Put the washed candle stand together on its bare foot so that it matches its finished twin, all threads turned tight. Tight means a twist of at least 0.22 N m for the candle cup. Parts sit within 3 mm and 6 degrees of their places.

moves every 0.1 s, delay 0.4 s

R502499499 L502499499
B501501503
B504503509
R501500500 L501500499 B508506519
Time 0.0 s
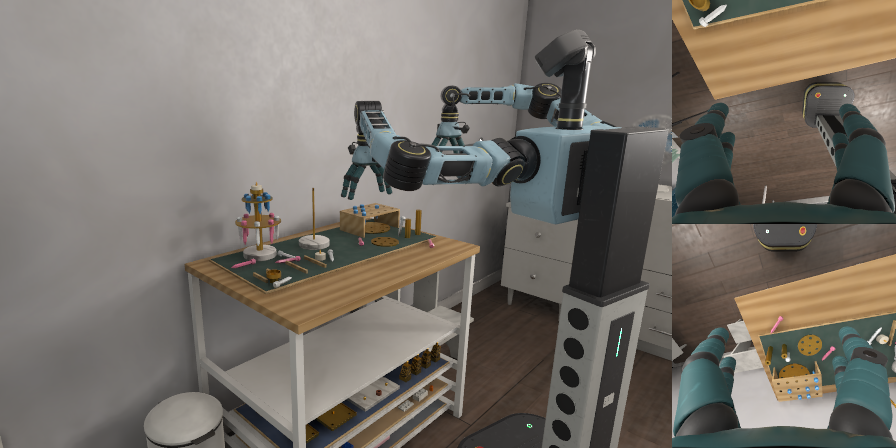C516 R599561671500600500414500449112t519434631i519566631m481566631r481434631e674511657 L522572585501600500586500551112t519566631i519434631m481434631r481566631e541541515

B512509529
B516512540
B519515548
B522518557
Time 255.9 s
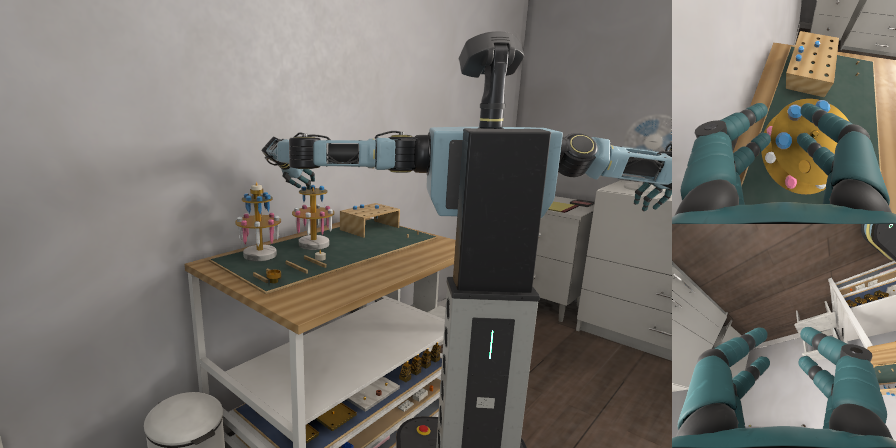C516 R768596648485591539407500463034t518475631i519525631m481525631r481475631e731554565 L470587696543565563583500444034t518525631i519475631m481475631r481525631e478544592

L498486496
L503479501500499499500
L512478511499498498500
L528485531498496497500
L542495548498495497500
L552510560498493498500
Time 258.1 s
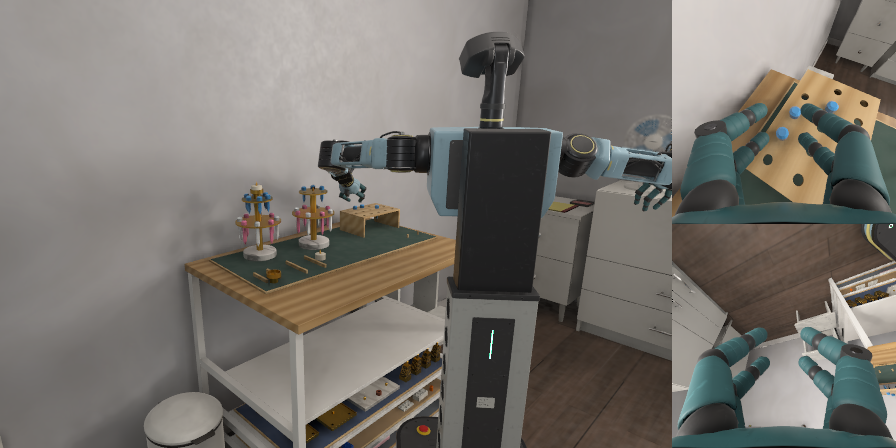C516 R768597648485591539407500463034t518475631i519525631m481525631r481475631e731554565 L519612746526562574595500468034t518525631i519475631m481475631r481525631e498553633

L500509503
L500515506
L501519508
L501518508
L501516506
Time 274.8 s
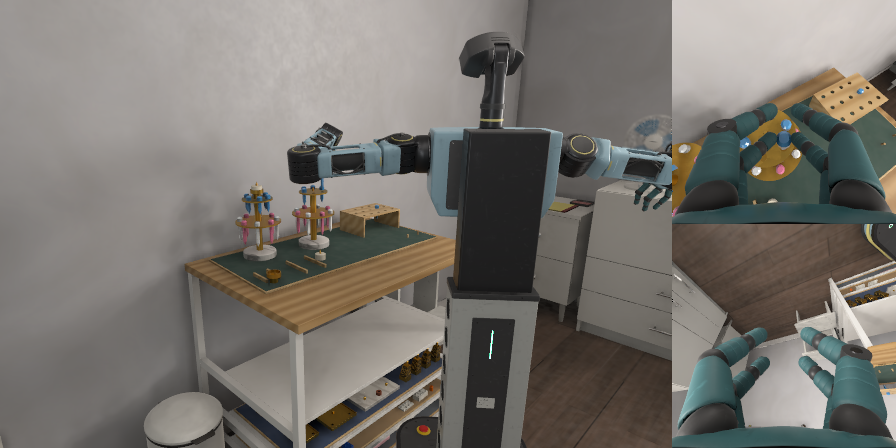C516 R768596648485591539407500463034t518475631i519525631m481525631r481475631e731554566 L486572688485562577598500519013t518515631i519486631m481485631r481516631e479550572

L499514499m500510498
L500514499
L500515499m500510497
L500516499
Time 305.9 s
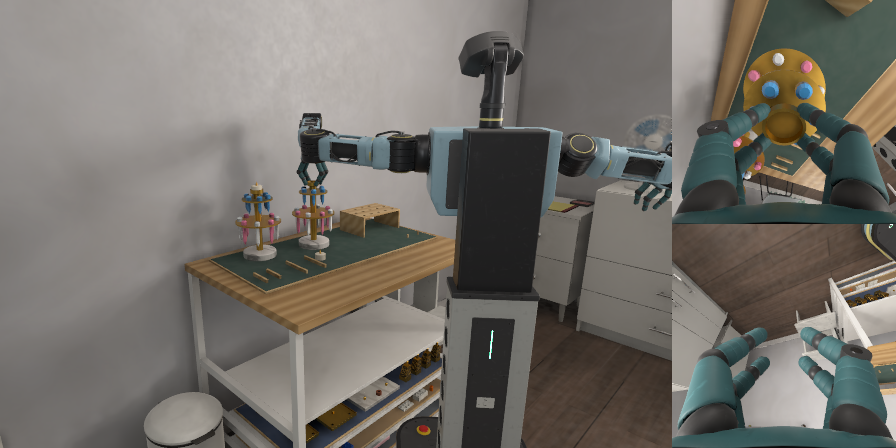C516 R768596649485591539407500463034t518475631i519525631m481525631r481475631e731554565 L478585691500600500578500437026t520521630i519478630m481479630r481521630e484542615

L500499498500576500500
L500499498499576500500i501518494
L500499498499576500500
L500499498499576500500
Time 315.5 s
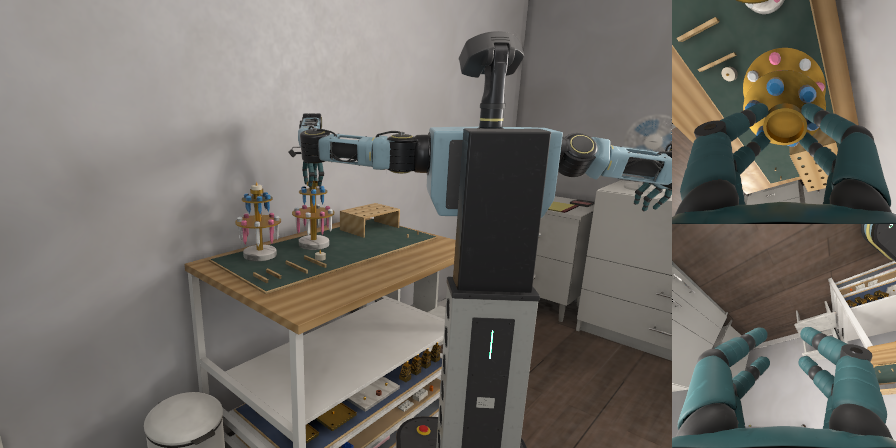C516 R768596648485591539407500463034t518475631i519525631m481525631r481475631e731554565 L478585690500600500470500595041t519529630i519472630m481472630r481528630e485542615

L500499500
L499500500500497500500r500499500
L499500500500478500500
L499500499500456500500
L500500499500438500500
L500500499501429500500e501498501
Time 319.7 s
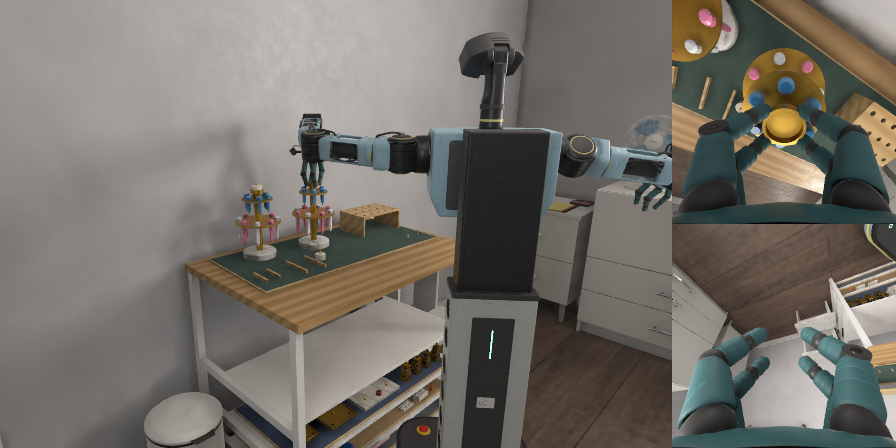C516 R768596648485591539407500463034t518475631i519525631m481525631r481475631e731554565 L478585691500600500537500593025t520521630i519479630m481479630r481521630e485542615

L500500499500575500500r500481493
L500499499500576500500
L500499499500576500500t499491497e501497501
L500500499500575500500m500517493
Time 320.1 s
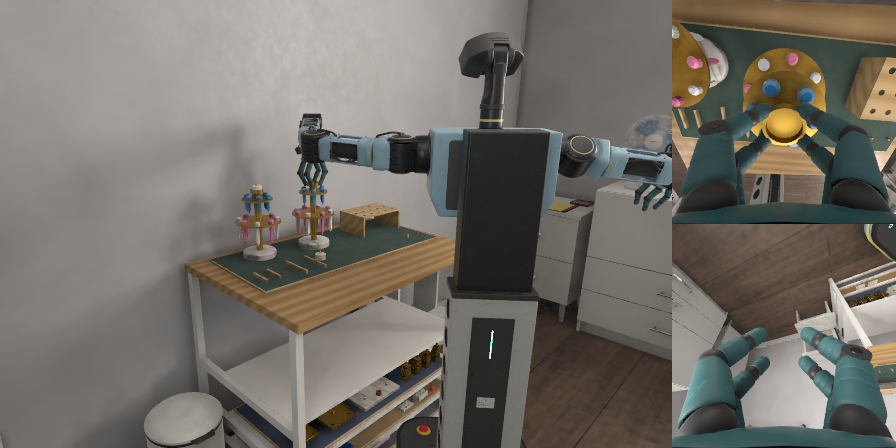C516 R768596648485591539407500463034t518475631i519525631m481525631r481475631e731554565 L478585691500600500583500556026t519521630i519479630m481479630r481521630e485542615

L500500499500575500500
L500500499500575500500
L500499499499576500500t499490497m500518493r500480492
L500499499499576500500
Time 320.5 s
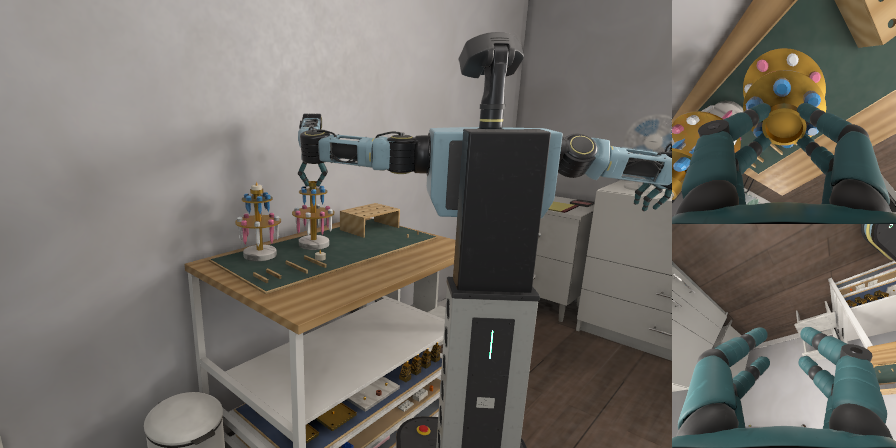C516 R768596648485591539407500463034t518475631i519525631m481525631r481475631e731554565 L478586691500600500598500479026t519521630i519479630m481479630r481521630e485542615

L500500499499575500500i501520492m501519493
L500500499500575500500
L500500499500575500500e501497501
L500499499500575500500
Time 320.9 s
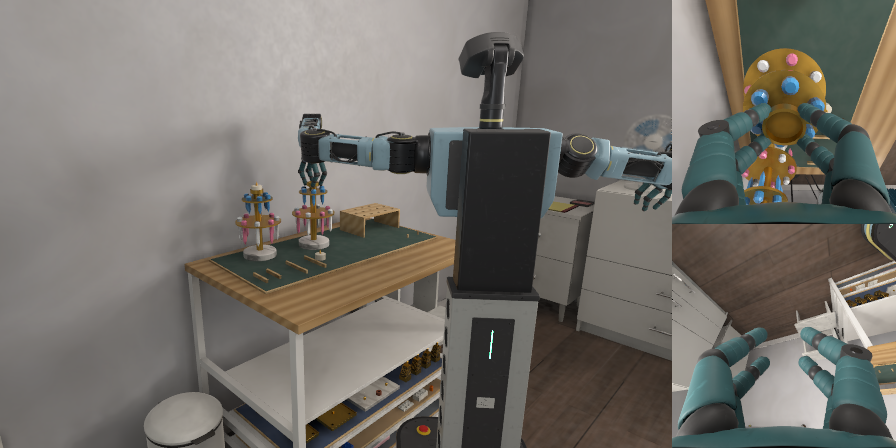C516 R768596648485591539407500463034t518475631i519525631m481525631r481475631e731554565 L478586691500600500544500410026t519521630i519479630m481479630r481521630e485542615

L500499499500575500500
L500500499500575500500
L500500499499576500500
L500500499499576501500
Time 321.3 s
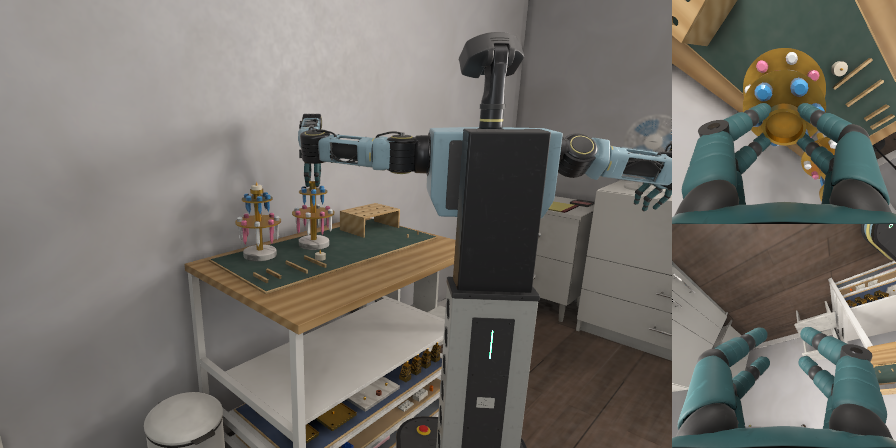C516 R768596648485591539407500463034t518475631i519525631m481525631r481475631e731554565 L478586691500600500475500403026t519521630i519479630m481479630r481521630e485542615

L500500499500576501500
L500500499500575500500
L499500499500575500500
L499500499500575500500e501498500
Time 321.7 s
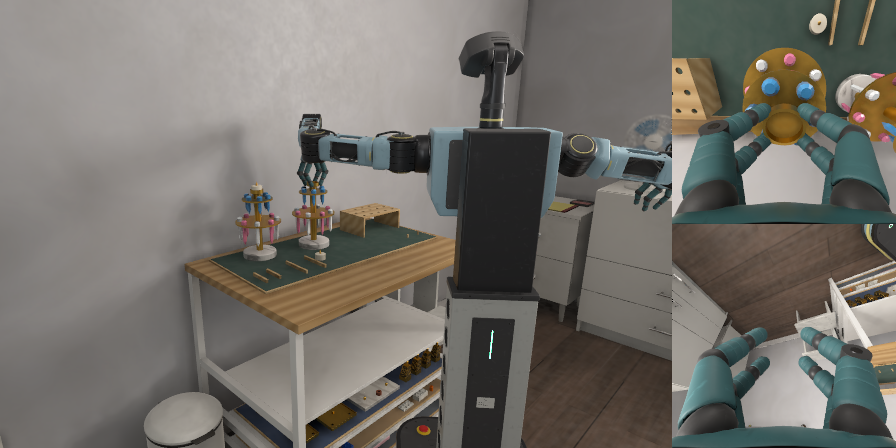C516 R768596648485591539407500463034t518475631i519525631m481525631r481475631e731554565 L478586691500600500413500451026t519521630i519479630m481479630r481521630e485542615

L499500499500575500500t499492498i501515495m501514495r501484495
L499500499500575500500t500497500i500505499m500505499r500495499
L499500499500572500500t500501500i500499500m500499500r500501500
L499500499500553501500t500503500i500497500m500497500r500503500
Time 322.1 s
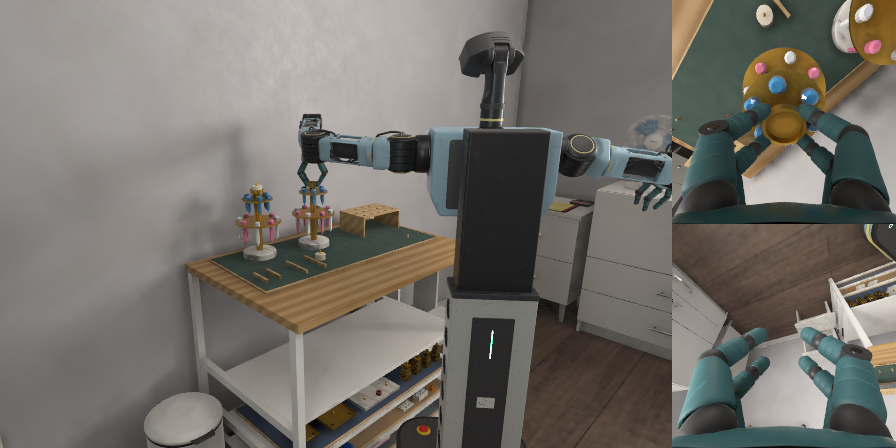C516 R768597648485591539407500463034t518475631i519525631m481525631r481475631e731554565 L478586691500600500404500529026t519521630i519479630m481479630r481521630e485543615

L499500499500531501500t500505500i500496500m500495500r500505500
Lt499510500i500491500m500491500r500510500
Lt499508501i500491500m500490500
Lt499505501i500494500m500494500r500506500
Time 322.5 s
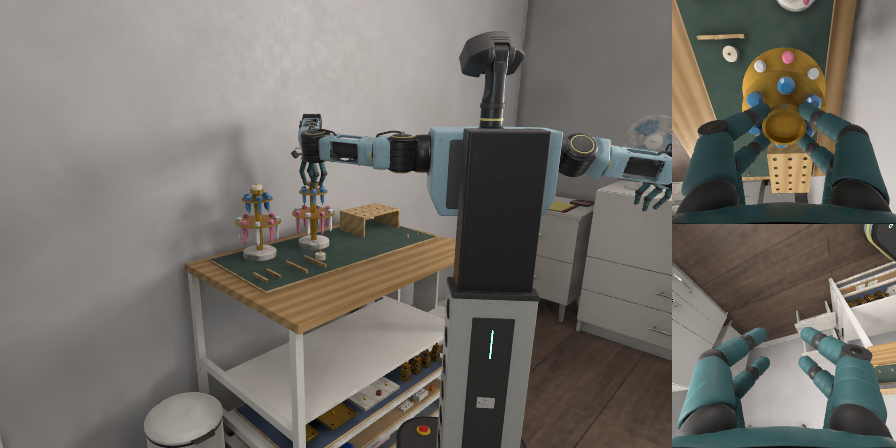C516 R768597648485591539407500463034t518475631i519525631m481525631r481475631e731554565 L478586691500600500453500588029t519523630i519477631m481477631r481523631e485542615

Lr500502500
L500499499500497499500
L500500499500478499500
L500500499500456500500
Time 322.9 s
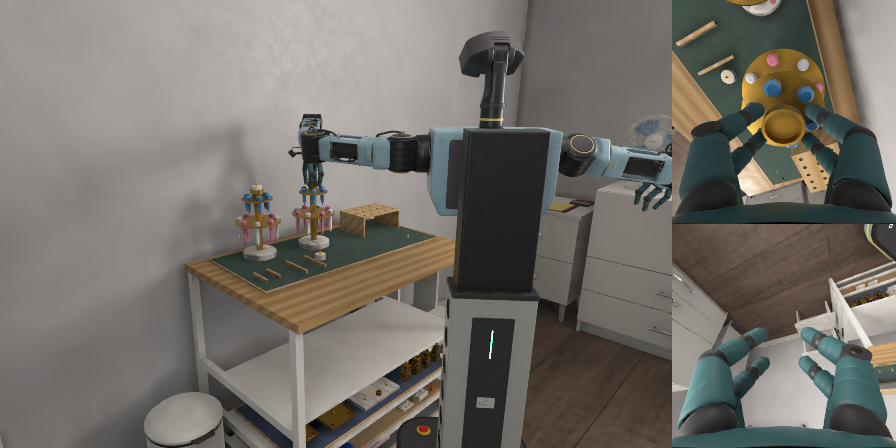C516 R768596648485591539407500463034t518475631i519525631m481525631r481475631e731554565 L478586691499600500470500595048t519532631i519468631m481468631r481532631e485542615

L500500499500438500500e501498499
L500499499501429500500
L500499499501426500500
L500499499501425500500
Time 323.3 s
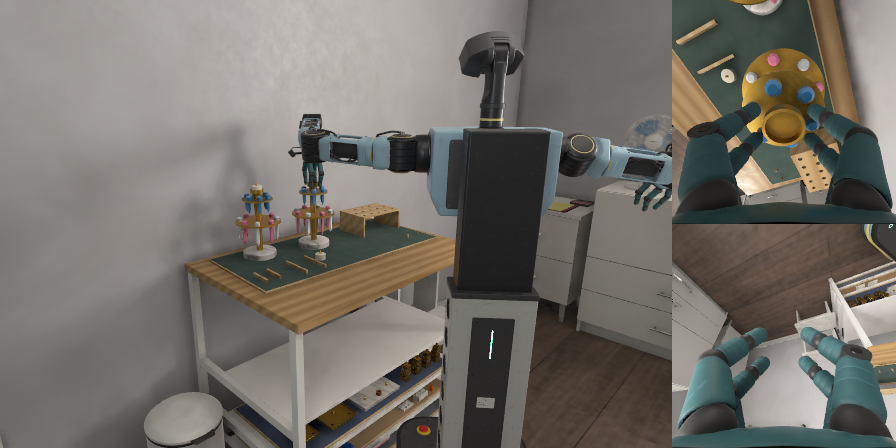C516 R768596648485591539407500463034t518475631i519525631m481525631r481475631e731554565 L478586691500600500460500592048t518532631i519468631m481468631r481532631e485543615

L500500499500425500500
L500500499500425500500
L499500499500425500500
Re501499501 L499500499501425500500e500498500
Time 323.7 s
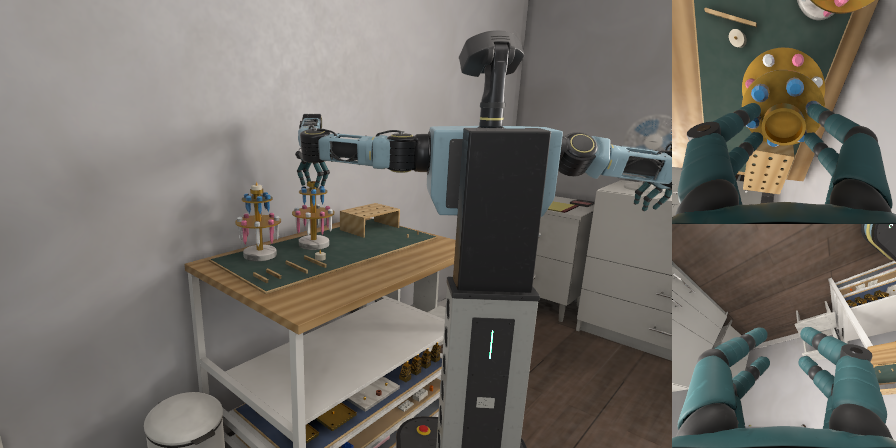C516 R768596648485591539407500463034t518475631i519525631m481525631r481475631e731553565 L478586691500600500405499532048t518532631i519468631m481468631r481532631e485542615

L499499498501425500500
L500499498501425500500
L500499498501425499500
L500500499501424499500
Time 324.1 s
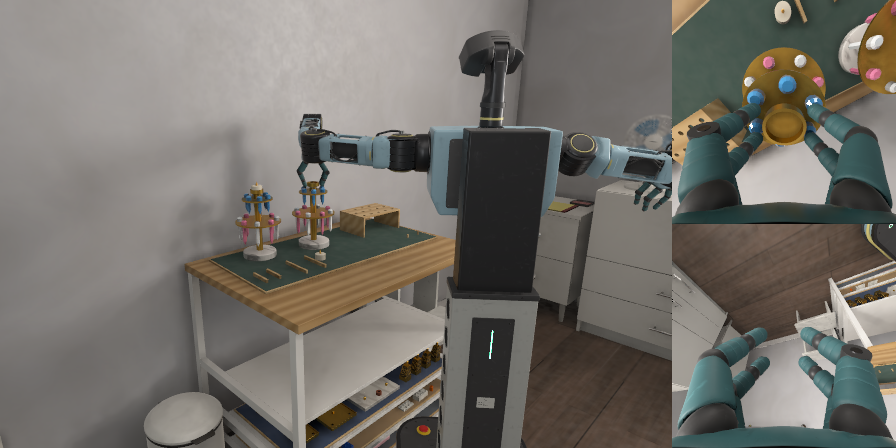C516 R768597648485591539407500463034t518475631i519525631m481525631r481475631e731553565 L478586691499600500407499463048t518532631i519468631m481468631r481532631e485543615

L499500499501424499500
L499500499500424500500
L500499499500425500500
Re501499501 L500499499500425500500e501497501
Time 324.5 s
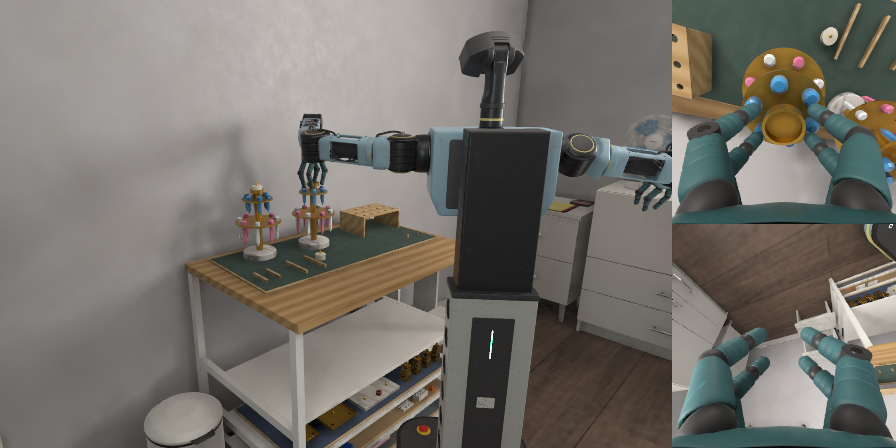C516 R768596648485591539407500463034t518475631i519525631m481525631r481475631e731553565 L478586691500600500472500404048t518532631i519468631m481468631r481532631e485542615

L500500499501425500500
L500500499501425500500
L499500499501425500500
L499500499501425500500
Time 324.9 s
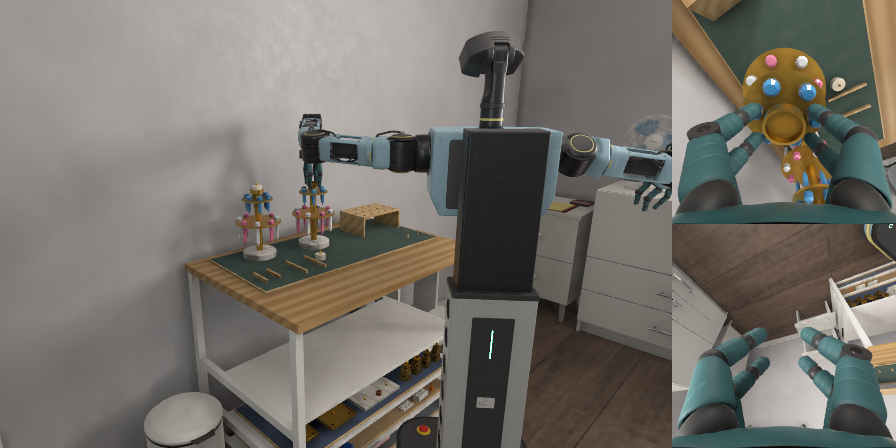C516 R768596648485591539407500463034t518475631i519525631m481525631r481475631e731553565 L478586691500600500541500409048t518532631i519468631m481468631r481532631e485543615

L499499499501425500500
L500499499500425500500
L500499499500425500500
L500500499500425500500t500494500i500506500m500506500r500494500e501499501
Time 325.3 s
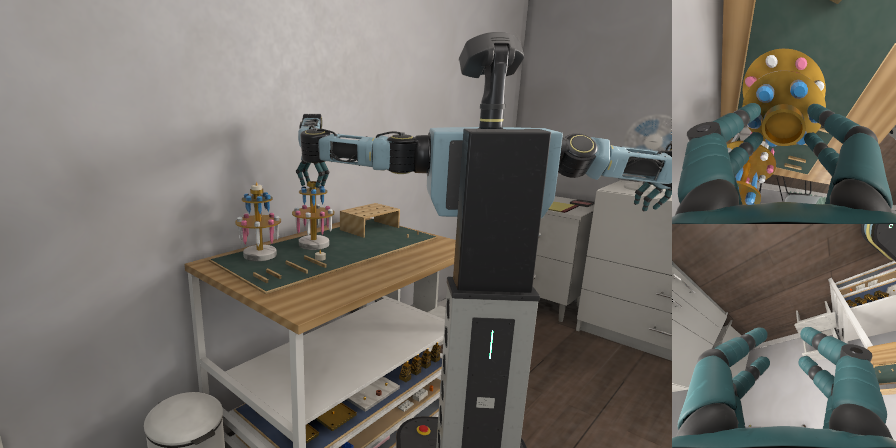C516 R768597648485591539407500463034t518475631i519525631m481525631r481475631e731553565 L478586691500600500594500467048t518532631i519468631m481468631r481532631e485542615

Re500503502 L500500498501425500500t500498500i500503500m500503500r500497500
L500500498501428500500t500490498i500516497m500515497r500484497
L500500498501447500500t500495500i500505500m500504500r500495500
L500499499500469500500t500495500i500504500m500504500r500496500
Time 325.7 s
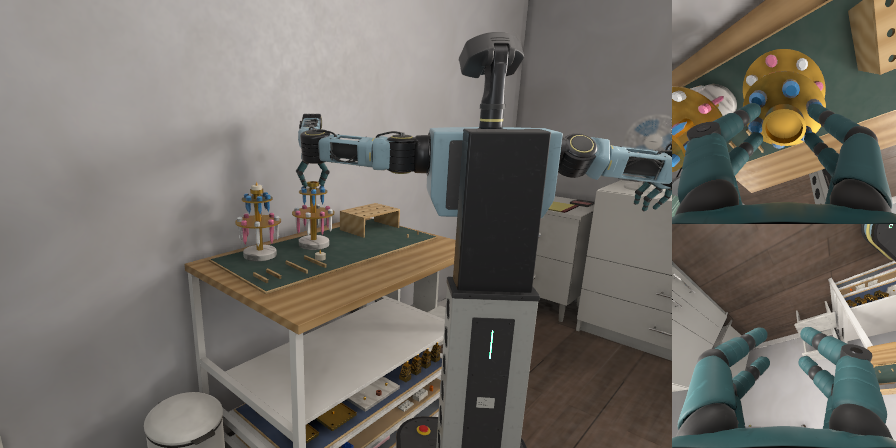C516 R768596648485591539407500463034t518475631i519525631m481525631r481475631e731553565 L478586691500600500589500545048t518532631i519468631m481468631r481532631e485543616

Lt500501501i500499501m500499501r500501501
Lt500491498i500514496m500514497r500485496
Lt500483494i500527489m500527490r500473489
Lt500484494i500524490m500524491r500476490
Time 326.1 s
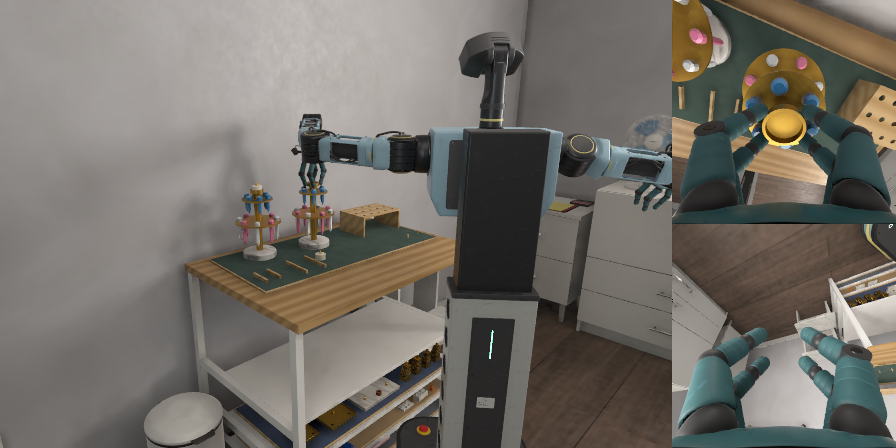C516 R768596648485591539407500463034t518475631i519525631m481525631r481475631e731554565 L478586691500600500539500592032t518525631i519477630m481476630r481523630e485543615

L499500499500503500500i500523491m500523491
L499501499500519500500t500486495i500524490m500524490r500476490
L499503499500538500500t500485494i500525489m500525489r500475489
L500504499500554500500i500526489m500526489r500474489
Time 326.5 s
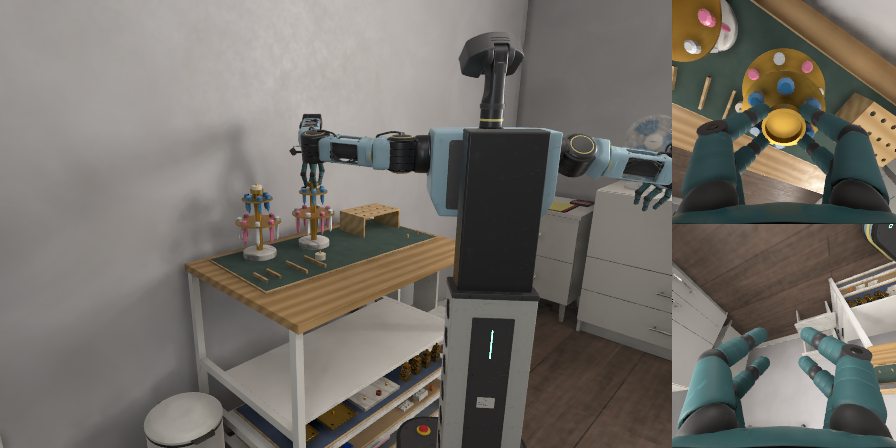C516 R768596648485591539407500463034t518475631i519525631m481525631r481475631e731554565 L478586691500600500533500594027t519522630i519479630m481478630r481521630e485543615

L499506499500561500500t499484494i500528488m500527488r500472488
L499506499500564500500t499482493i500531485m500530485r500469485
L499506499500565500500t499481493i500532484m500532484r500468484
L499505499500566500500
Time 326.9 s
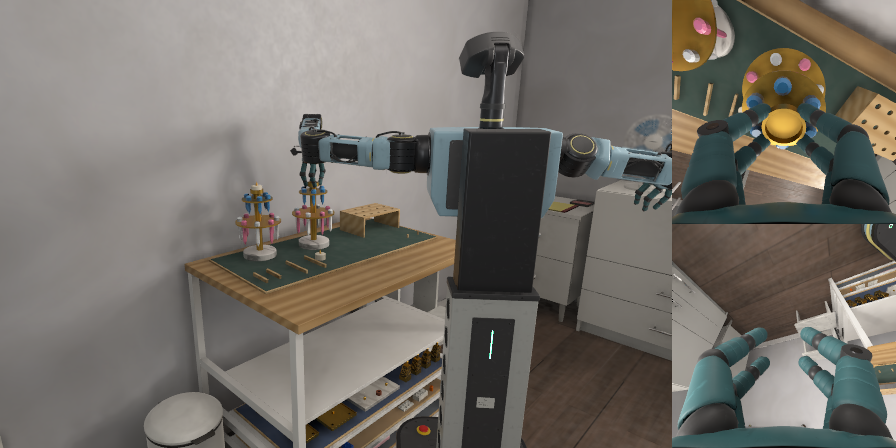C516 R768597648485591539407500463034t518475631i519525631m481525631r481475631e731554565 L478586691500600500553500585025t520521629i519479630m481479630r481521630e485543615

L499504499499566500500
L499505499499566500500
L499505499499565500500
L499505499499565500500
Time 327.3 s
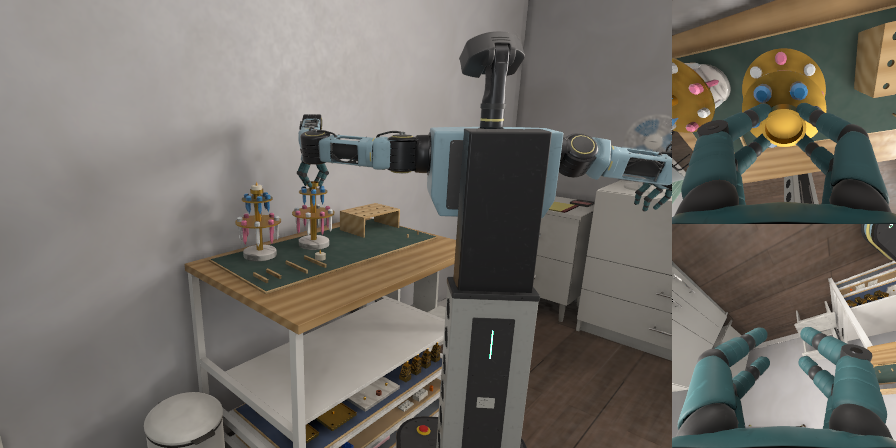C516 R768597648485591539407500463034t518475631i519525631m481525631r481475631e731554566 L478586691500600500594500534025t520520629i519479630m481479630r481520630e485544615

L499504499499564500500
L499504499499557500500
L500505499500548500500
L500505499500541500500
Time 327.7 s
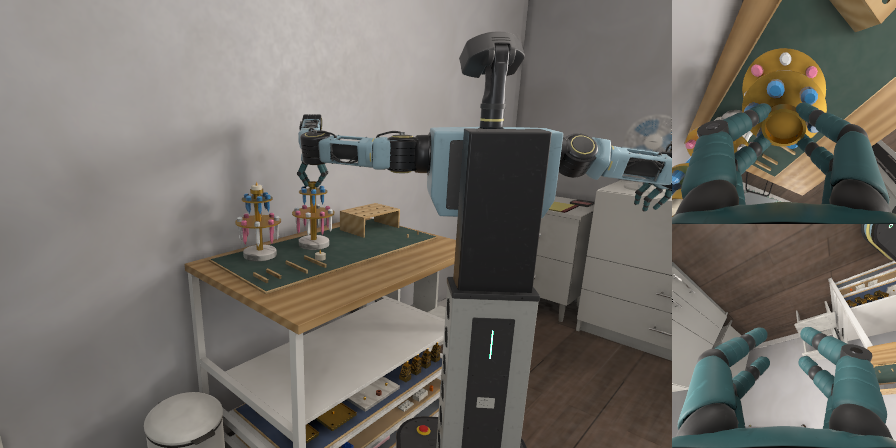C516 R768597648485591539407500463034t518475631i519525631m481525631r481475631e731554566 L478586691499600500594501465024t520520629i519479630m481479630r481520630e485544615

L500504499500537500500
L500504499499536500500
L500505499499536500500
L500505499499536500500
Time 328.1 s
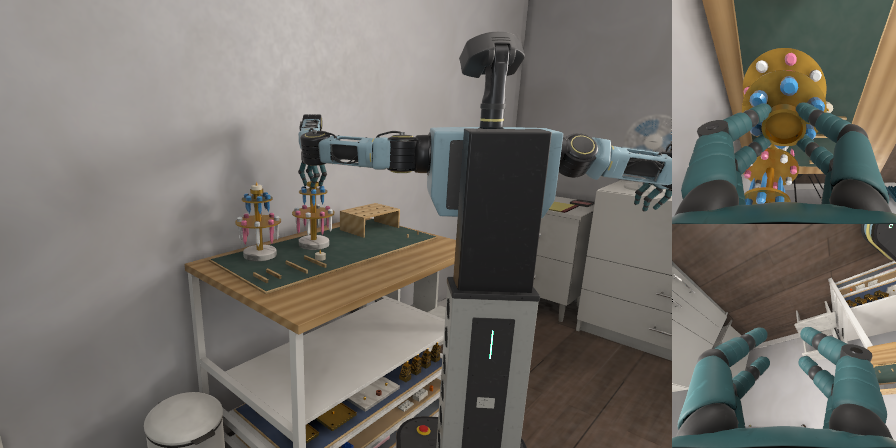C516 R768597648485591539407500463034t518475631i519525631m481525631r481475631e731554566 L478586691499600500558501418024t520520629i519479630m481479630r481520630e485544615

L500504499499536500500t498483493i501532484m501531484r501468484
L500504499499536500500i501532484m501531484r501468484
L500504499499536500500i501532484m501531484r501468484
L500504499499536500500i501532484m501532484r501468484
